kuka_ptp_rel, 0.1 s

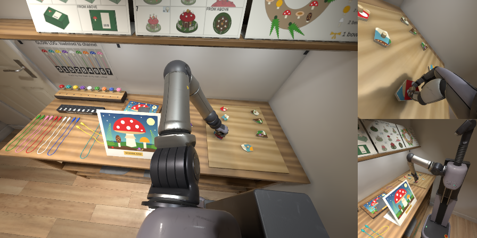R joints 158 69 -101 108 134 7 -44, -162 -479 38, 0 0 -100, -100 9 0, 2, tips 13 29 104, 13 49 105, 5 37 59, -8 34 52. Torso joints 836. Base. Head -85 52. Camera 55 -78 682, 5 -61 -79, -100 -9 0

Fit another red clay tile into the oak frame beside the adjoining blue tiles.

PTP_REL {A1 0.00, A2 -1.75, A3 -0.03, A4 0.38, A5 0.84, A6 0.22, A7 -2.77}
GRIP(0.0)
